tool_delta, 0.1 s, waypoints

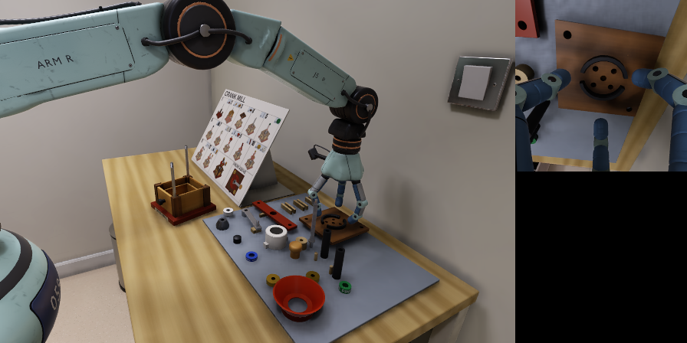R 196 360 638, -1 100 0, 99 1 15, 71, tips 0 -43 147, 38 22 147, -37 21 147. Base. Camera 428, 1 39 92, 100 -3 0

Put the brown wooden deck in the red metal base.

R506500518500500500501t500500500i500500500m500500500 B500500500
